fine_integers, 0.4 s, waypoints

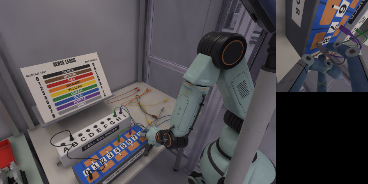R 310 250 117, 73 -15 -67, 65 -15 75, 28, tips 0 28 101, 16 9 147, -17 10 146. Base. Camera -48 664 742, 60 -59 -54, -68 -73 3
30964,25038,11709,18734,15072,6806,2818,0,2828,10114,1621,950,14655,-1663,961,14641,0,0,0

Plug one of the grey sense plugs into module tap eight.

31104,25031,13055,18739,15067,6808,2846,0,2824,10234,1612,934,14658,-1655,944,14644,-2,0,0
